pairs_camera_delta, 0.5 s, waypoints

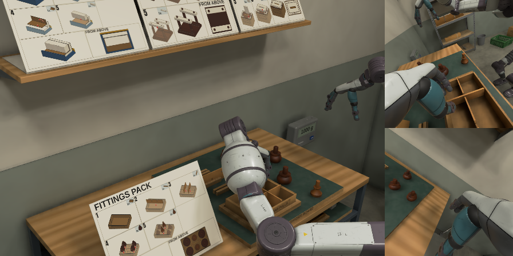R 666 -72 1961, -3 90 43, -65 -34 68, 119, tips 21 -14 152, 30 130 154, 6 130 155. L 260 199 1721, 7 97 24, -71 22 -67, 30, tips 21 -32 153, 31 -83 154, 5 -83 154. Base. Camera 1026, 3 -90 -43

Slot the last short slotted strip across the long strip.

R: position x=+0 y=+0 z=+0 | L: position x=-76 y=-20 z=+27 rotation rx=+2.9 ry=-30.7 rz=-9.0 grip=+2 thumb thumb_x=+0 thumb_y=+1 thumb_z=+0 index index_x=+0 index_y=-1 index_z=+0 middle middle_x=+0 middle_y=-1 middle_z=+0 | base forward=+0 left=+0 turn_left=+0.0
